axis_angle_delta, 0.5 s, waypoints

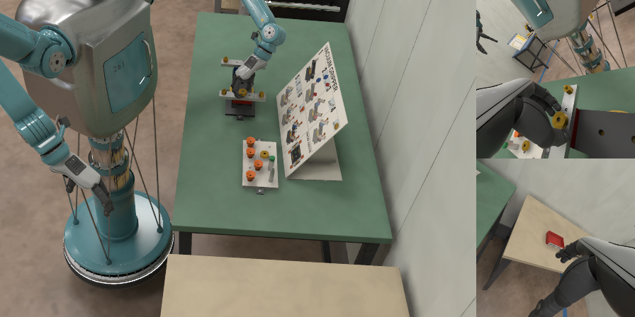R 338 -455 1154, 0 0 -100, 100 0 0, 96, tips 15 -12 123, 21 106 124, 4 106 125. L 374 306 981, 0 0 -100, 31 95 0, 36, tips 15 -22 124, 21 -73 125, 4 -73 125. Base. Camera 973 -1061 2198, -27 63 -72, 88 47 8

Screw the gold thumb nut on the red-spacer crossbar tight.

right position: 0.1 0.0 0.0; rotation: -0.41 0.90 -0.11 0.1
left position: 0.0 0.0 -0.1; rotation: -0.20 -0.35 -0.91 0.4; gripper: 2.7; thumb: 0.0 -0.5 0.0; index: 0.0 0.6 0.0; middle: 0.0 0.3 0.0
base: 0.0 0.0 0.0
